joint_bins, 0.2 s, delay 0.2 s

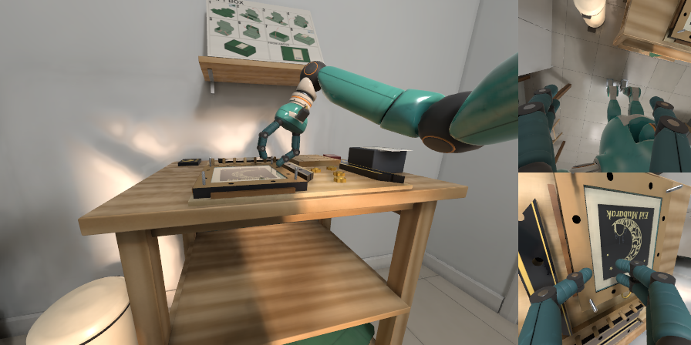R joints 77 56 -14 82 85 -101 -48, 598 -240 859, 6 47 -88, 16 87 47, 33, tips 0 -26 144, 12 23 146, -12 24 146. L joints 149 83 -76 120 -50 104 -15, 359 192 1070, 0 0 -100, 0 -100 0, 126, tips 0 75 145, 12 -74 147, -12 -74 147. Torso joints 351. Base. Camera 178 -35 925, 91 -36 -22, -37 -93 0

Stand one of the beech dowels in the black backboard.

126 140 126 129 143 136 126 62 128 128 128 128 128 128 128 128 128 127 128 128 128 128 127 128 255 128 128 128 128 128 128 128 128 128 129 128 128 128
